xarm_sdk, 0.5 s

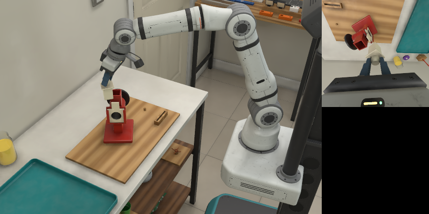R 616 220 319, 37 1 -93, -2 100 1, 26. Camera 19 1240 1112, 28 -73 -62, -93 -36 0
arm.set_servo_cartesian([616.5, 220.3, 319.0, 179.7, 21.6, -178.9])
arm.set_gripper_position(201)

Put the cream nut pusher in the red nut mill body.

arm.set_servo_cartesian([618.4, 161.6, 318.1, 180.1, 21.3, -191.2])
arm.set_gripper_position(0)
